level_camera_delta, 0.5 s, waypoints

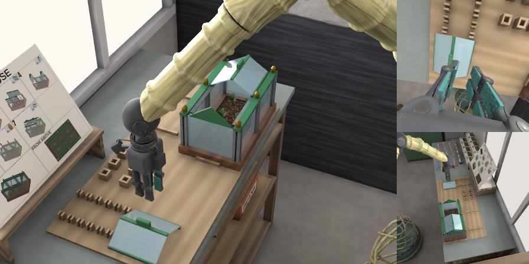R -132 1020 980, 1 100 0, 52 -1 85, 28. Camera 1188, 0 65 76, 100 1 0

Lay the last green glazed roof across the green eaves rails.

R482551466500489501500
